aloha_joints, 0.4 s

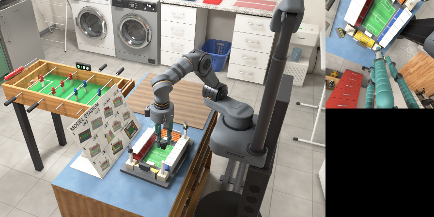R joints 22 -93 28 74 -27 94 55, 336 318 222, -2 0 -100, -23 -97 1, 40. Torso joints 756. Base. Camera -65 1269 1173, 31 -74 -60, -92 -39 1
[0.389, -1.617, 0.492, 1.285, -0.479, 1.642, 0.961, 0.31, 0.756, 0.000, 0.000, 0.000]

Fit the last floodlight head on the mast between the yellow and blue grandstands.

[0.445, -1.704, 0.606, 1.244, -0.437, 1.538, 1.112, 0.24, 0.756, 0.000, 0.000, 0.000]
